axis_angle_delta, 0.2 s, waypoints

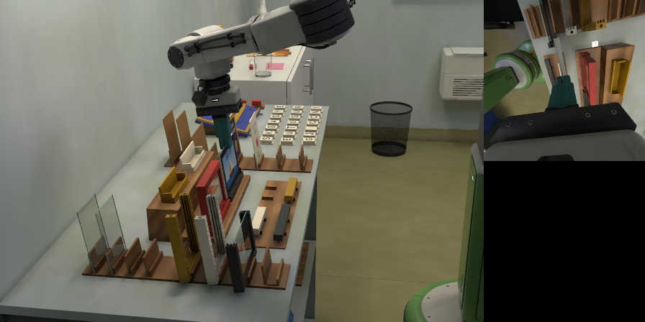R 553 194 260, -14 -1 -99, 99 5 -14, 2. Base. Camera 187 1586 778, 21 -91 -37, -98 -22 -3

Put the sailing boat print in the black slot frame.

position: -1.4 5.4 1.5; rotation: 0.87 0.50 -0.02 0.5; gripper: 0.3
base: 0.0 0.0 0.0
